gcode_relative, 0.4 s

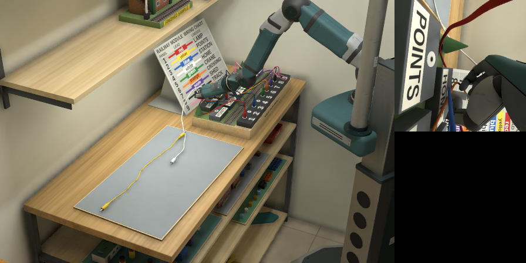R 648 281 900, 70 -20 -69, 36 93 9, 8, tips 17 31 106, 18 63 107, 7 44 70. Base. Camera -1199 1541 2102, 71 -47 -52, -55 -84 0

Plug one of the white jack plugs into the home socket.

G91 G1 X-16.7 Y4.0 Z20.4 A1.7 B1.2 C-0.1 S11.3
M100 (middle) -0.9 -0.3 3.5
